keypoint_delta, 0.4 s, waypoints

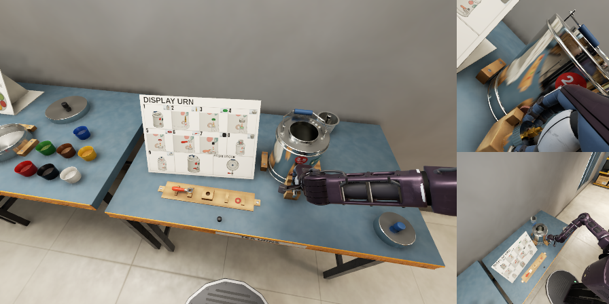R 227 579 333, 6 100 8, 19 -9 98, 25, tips 12 19 105, 21 56 106, 5 57 105, -8 34 49, -18 34 44. Base. Camera 676, 0 78 63, 100 0 0

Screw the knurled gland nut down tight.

R496500509491499508525501454t503520495i498490497m500491497r500501498l500500500 B499500500
